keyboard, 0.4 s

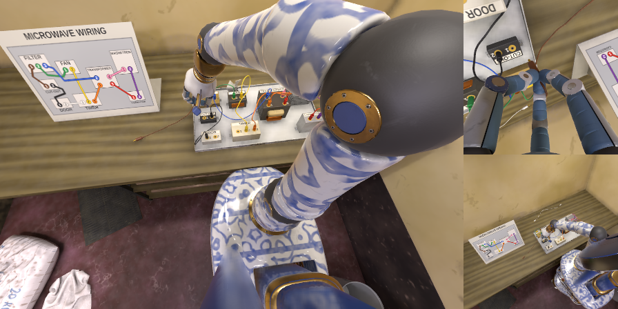R -124 466 409, -37 90 23, -74 -43 51, 0, tips 0 -12 147, 6 2 149, -5 1 149. Base. Head -7 66. Camera 1455, 0 91 41, 100 0 0

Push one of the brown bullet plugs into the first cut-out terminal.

> d14 f47 w8 k1 l2
